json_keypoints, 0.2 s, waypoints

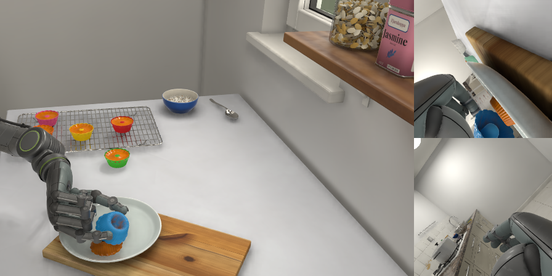R 576 -538 330, 93 35 -7, 35 -94 1, 114, tips 18 -13 147, 25 124 148, 5 125 149, -15 125 145, -33 123 122. L 765 144 83, 97 21 -9, -19 97 17, 28, tips 18 -23 148, 18 -87 149, 8 -52 79, -12 -49 71, -26 -48 64. Camera 1208 -381 629, -39 79 -47, 88 46 5
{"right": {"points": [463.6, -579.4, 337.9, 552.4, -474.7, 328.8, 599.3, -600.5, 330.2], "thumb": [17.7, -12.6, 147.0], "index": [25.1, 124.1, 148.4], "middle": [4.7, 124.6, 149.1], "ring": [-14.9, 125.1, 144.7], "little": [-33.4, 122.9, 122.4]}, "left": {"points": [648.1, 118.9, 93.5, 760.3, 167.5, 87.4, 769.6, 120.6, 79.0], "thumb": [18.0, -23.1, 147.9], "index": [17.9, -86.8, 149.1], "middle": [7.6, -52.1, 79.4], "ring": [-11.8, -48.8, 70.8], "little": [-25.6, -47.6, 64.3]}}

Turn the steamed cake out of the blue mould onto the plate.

{"right": {"points": [463.9, -578.8, 338.0, 552.6, -474.2, 328.9, 599.5, -599.9, 330.5]}, "left": {"points": [642.7, 115.9, 82.8, 756.4, 157.5, 88.8, 763.6, 124.6, 80.0], "thumb": [18.6, -29.2, 147.2], "index": [18.4, -80.9, 148.3], "middle": [7.6, -52.1, 79.3], "ring": [-12.0, -49.0, 70.5], "little": [-25.0, -47.1, 64.7]}}
